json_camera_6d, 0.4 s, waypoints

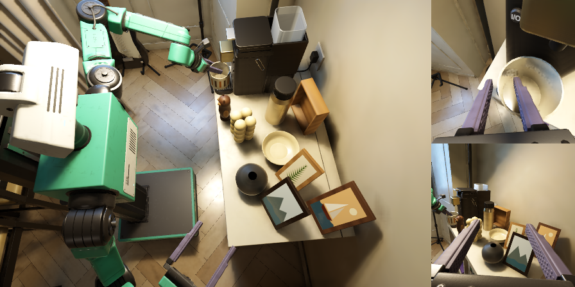R -3 213 555, 59 -73 35, 81 52 -27, 80. L 4 -322 1061, 59 -4 81, 55 75 -37, 36. Camera 1697, -4 -38 -92
{"right": {"position": [-0.003, 0.213, 0.555], "rotation": [-0.012, -0.442, -0.897, 0.811, 0.521, -0.268], "gripper": 0.080}, "left": {"position": [0.004, -0.322, 1.061], "rotation": [0.590, -0.661, -0.463, 0.552, 0.749, -0.366], "gripper": 0.036}}

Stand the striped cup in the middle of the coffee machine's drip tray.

{"right": {"position": [-0.003, 0.213, 0.555], "rotation": [-0.014, -0.442, -0.897, 0.811, 0.520, -0.269], "gripper": 0.080}, "left": {"position": [-0.019, -0.321, 1.027], "rotation": [0.589, -0.661, -0.465, 0.552, 0.749, -0.366], "gripper": 0.036}}
